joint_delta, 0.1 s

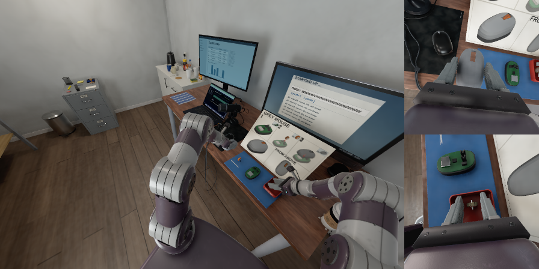R joints 3 54 8 92 76 39 42, 547 -81 35, 23 60 -77, 93 -38 -1, 40. L joints 15 21 43 79 97 27 55, 604 229 134, 67 -29 -68, -39 -92 1, 61. Torso joints 675. Base. Camera 13 47 757, 61 41 -68, 56 -83 0

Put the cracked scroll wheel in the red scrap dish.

R498481492510482504526500 L500500500500500500500493 B500500500
